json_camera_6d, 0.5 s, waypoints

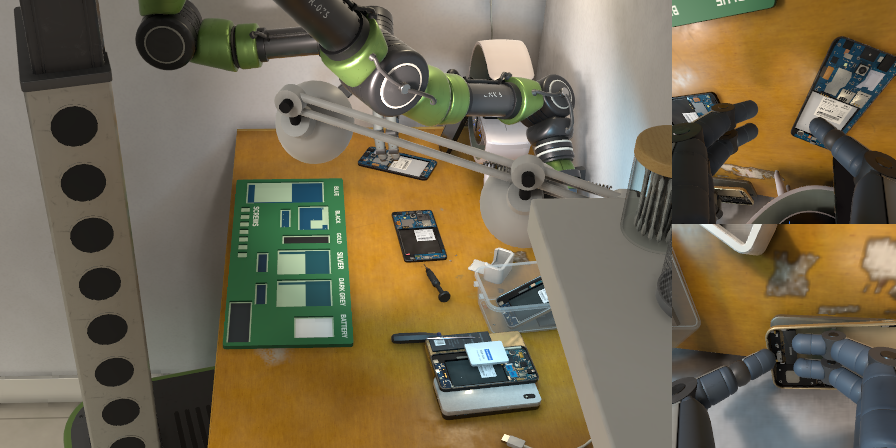R 362 31 1715, 6 87 48, -17 -47 87, 14, tips 0 -16 129, 12 15 131, -12 15 131. L 101 -142 1884, 12 92 38, 19 -40 90, 46, tips 0 32 145, 12 -31 146, -12 -31 146. Base. Camera 1054, 0 -81 -58
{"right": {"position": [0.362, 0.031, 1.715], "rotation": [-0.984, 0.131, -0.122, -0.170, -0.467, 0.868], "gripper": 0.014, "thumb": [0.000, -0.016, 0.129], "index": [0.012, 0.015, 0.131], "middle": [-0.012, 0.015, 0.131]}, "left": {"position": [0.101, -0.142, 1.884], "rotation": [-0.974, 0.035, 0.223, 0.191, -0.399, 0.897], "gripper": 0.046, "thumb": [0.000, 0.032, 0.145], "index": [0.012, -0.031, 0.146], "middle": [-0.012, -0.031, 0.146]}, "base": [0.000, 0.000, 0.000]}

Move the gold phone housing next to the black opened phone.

{"right": {"position": [0.362, 0.025, 1.709], "rotation": [-0.984, 0.130, -0.122, -0.169, -0.467, 0.868], "gripper": 0.000, "thumb": [0.000, -0.002, 0.120], "index": [0.012, 0.006, 0.126], "middle": [-0.012, 0.005, 0.125]}, "left": {"position": [0.102, -0.142, 1.885], "rotation": [-0.974, 0.034, 0.222, 0.191, -0.399, 0.897], "gripper": 0.046, "thumb": [0.000, 0.033, 0.145], "index": [0.012, -0.032, 0.146], "middle": [-0.012, -0.031, 0.146]}, "base": [0.000, 0.000, 0.000]}
